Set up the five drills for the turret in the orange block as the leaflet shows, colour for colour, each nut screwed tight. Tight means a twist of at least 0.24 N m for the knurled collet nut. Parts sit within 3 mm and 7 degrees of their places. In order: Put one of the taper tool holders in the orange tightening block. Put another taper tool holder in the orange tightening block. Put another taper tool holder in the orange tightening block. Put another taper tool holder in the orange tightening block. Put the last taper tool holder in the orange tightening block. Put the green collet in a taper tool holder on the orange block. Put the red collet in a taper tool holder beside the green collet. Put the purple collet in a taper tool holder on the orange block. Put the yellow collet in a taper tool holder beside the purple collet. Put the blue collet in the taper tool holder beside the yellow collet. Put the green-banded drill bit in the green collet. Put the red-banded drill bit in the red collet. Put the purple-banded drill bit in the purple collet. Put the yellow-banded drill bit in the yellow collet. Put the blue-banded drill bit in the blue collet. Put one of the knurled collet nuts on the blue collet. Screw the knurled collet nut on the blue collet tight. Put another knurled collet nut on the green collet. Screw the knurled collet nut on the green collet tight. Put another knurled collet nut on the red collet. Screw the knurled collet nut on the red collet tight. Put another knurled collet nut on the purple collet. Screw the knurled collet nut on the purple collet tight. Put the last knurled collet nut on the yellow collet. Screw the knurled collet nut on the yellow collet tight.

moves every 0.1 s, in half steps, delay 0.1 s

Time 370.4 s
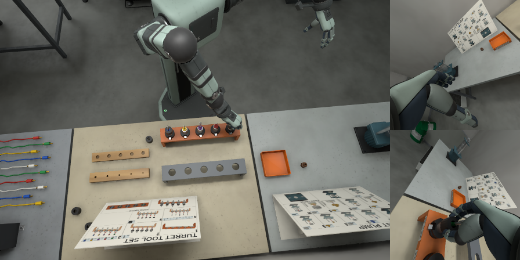C570 R541734340500600499585500448027t513520604i520558605m505560605r492536547e489622356 L623683415500600499441500580081t513510603i518411604m503411605r489410602e553604433

R497498500499598502500e564522530
R497498500499602502500
R499500502499606502500
R500500500499612502500t500513497i499494499m500492498r500501500
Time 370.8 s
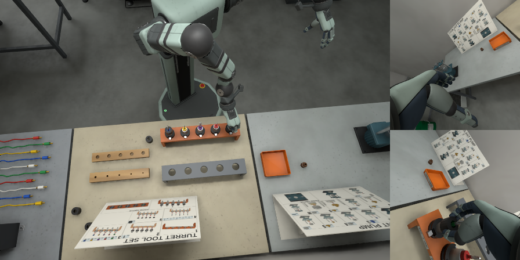C570 R542734340501600500531500405027t513520604i520558605m505560605r492536547e501625362 L623683415500600500441500580081t513510603i518411604m503411605r489410602e553604433

R500498500497612500500t500510498i499496499m500493498e557550526
R497498500497612500500t500511497i499495499
R494498500500604500500t501513497i499494499m500491497
R494498500500584500500t501512498i499495499m500492498
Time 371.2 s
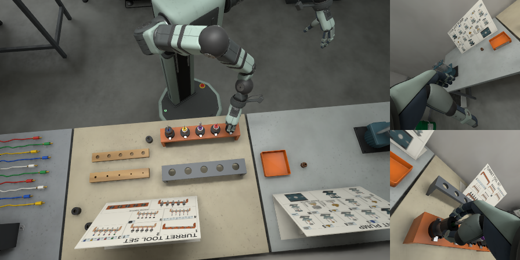C570 R542734340500600499453499411027t512519604i520558605m505560605r492537547e513634369 L623683415500600499441500580081t513510603i518411604m503411605r489410602e553604433

R496498502500558500500t501511498m500493498
R496498502500528500500i499496499
hold
hold
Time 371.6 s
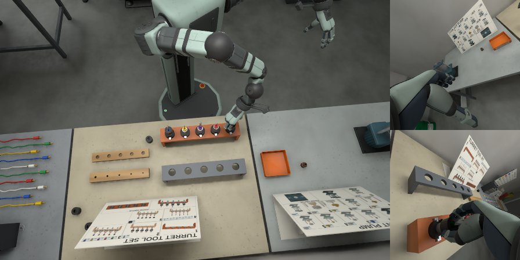C570 R542734340500600500426500433027t512519604i520558605m506560605r492537547e517641370 L623683415500600499441500580081t513510603i518411604m503411605r489410602e553604433

R496498502500504500500t500506499i500498500m500496499
R496498502500508500500t500501500i500499500m500499500
R496498502500502500500t500499500i500501500m500501500
R496500502500494500500
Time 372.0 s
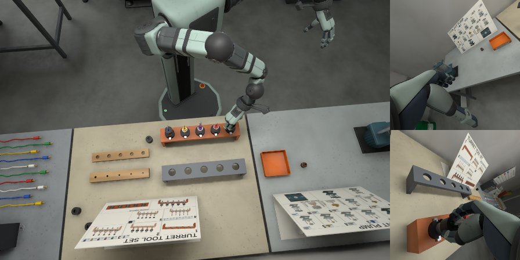C570 R542734340500600500424500435029t512518605i520559605m506560606r492537547e517642370 L623683415500600499441500580081t513510603i518411604m503411605r489410602e553604433

R496498502500488500500t500499500i500501500m500501500
R497498500500482500500i500501500m500501500
R497498500500466500500t500496500i500504500m500504500
R497500500500446500500m500503500
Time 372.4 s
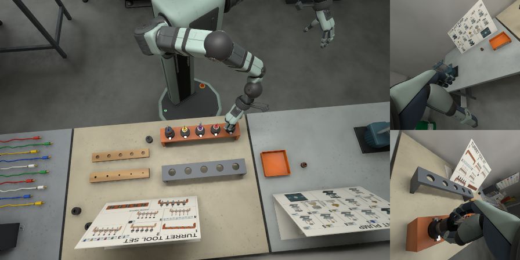C570 R542734340500600500431500427032t513517605i520561605m506562606r492537547e517640370 L623683415500600499441500580081t513510603i518411604m503411605r489410602e553604433

R497500500500420500500t500498500i500502500e471462488
R497498503501402498500r500499504
R497498503501394498500r500497505
R496498502500390500500r500498506
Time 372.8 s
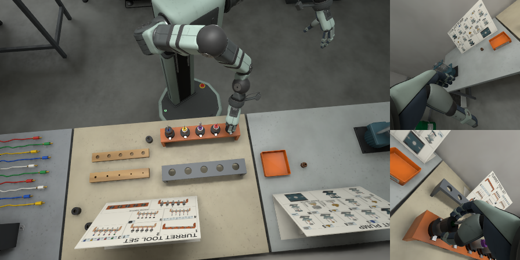C570 R542734340500600500484500401037t513514605i520564605m506564606r492536549e511633368 L623683415500600499441500580081t513510603i518411604m503411605r489410602e553604433

R496498502500394500500r500499504
R496498502501400498500i500501500r500500503
R497500500501404498500e426480451
R496500499501408498500e442480473
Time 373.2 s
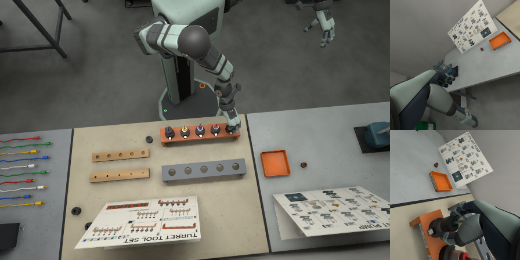C570 R541734341500600499556500417038t513514605i520564605m506564606r492534554e499625360 L623683415500600499441500580081t513510603i518411604m503411605r489410602e553604433

R497498500500408500500r500500501e443492468
R499496502500406500500
R498498499501404498500
R498500496501398498500
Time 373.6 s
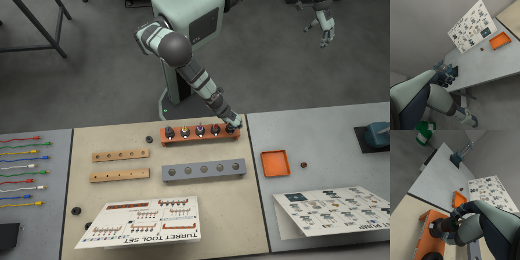C570 R541734340499600498595500469038t513514605i520564605m506564606r492534556e486623353 L623683415500600499441500580081t513510603i518411604m503411605r489410602e553604433

R497500497501392498500
R497500500500390500500
R499498502500390500500
R500498500502390501500
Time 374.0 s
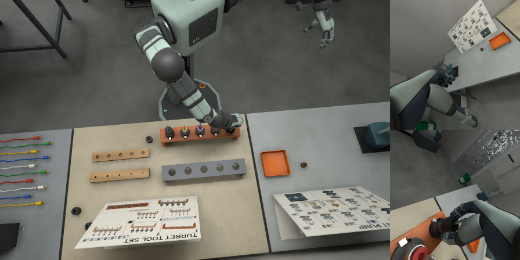C570 R541735340500600498590500543038t513514605i520564605m506564606r492534556e481630345 L622683415500600500441500580081t513510603i518411604m503411605r489410602e553604433

R500500500502390501500
R497500500500390500500
R496500502500392500500
R497498503500392500500
